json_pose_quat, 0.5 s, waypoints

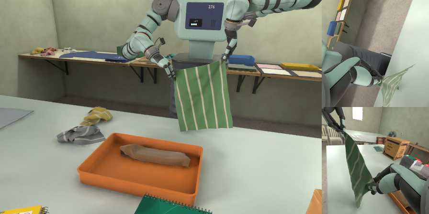R 409 -87 261, -30 46 -84, 83 55 0, 0, tips 15 36 105, 19 42 105, 5 28 99. L 387 120 350, 30 -30 -90, 89 -26 38, 0, tips 12 -37 105, 18 -40 105, 4 -39 105. Base. Camera 1283 77 470, -90 -22 -37, -25 97 3
{"right": {"position": [0.409, -0.087, 0.261], "rotation": [0.252, -0.454, -0.844, -0.134], "gripper": 0.000, "thumb": [0.015, 0.036, 0.105], "index": [0.019, 0.042, 0.105], "middle": [0.005, 0.028, 0.099]}, "left": {"position": [0.387, 0.120, 0.350], "rotation": [0.217, 0.792, 0.569, 0.035], "gripper": 0.000, "thumb": [0.012, -0.037, 0.105], "index": [0.018, -0.040, 0.105], "middle": [0.004, -0.039, 0.105]}, "base": [0.000, 0.000, 0.000]}

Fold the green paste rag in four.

{"right": {"position": [0.402, -0.099, 0.300], "rotation": [0.168, -0.520, -0.831, -0.104], "thumb": [0.019, 0.074, 0.079], "index": [0.013, 0.014, 0.088], "middle": [0.005, 0.026, 0.097]}, "left": {"position": [0.390, 0.126, 0.336], "rotation": [0.268, 0.716, 0.644, -0.029], "thumb": [0.018, -0.070, 0.085], "index": [0.014, -0.017, 0.091], "middle": [0.004, -0.028, 0.099]}, "base": [0.000, 0.000, 0.001]}
